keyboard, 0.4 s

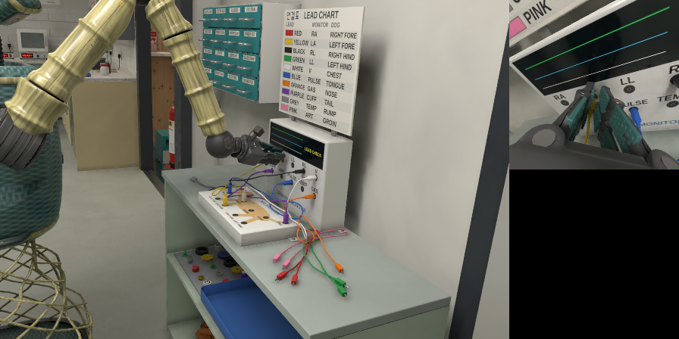R 86 387 1452, 75 29 60, 34 61 -72, 11. Base. Camera 1328, 1 29 96, 100 -4 0

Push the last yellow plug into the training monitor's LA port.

> d1 k1 q3 j2 x11
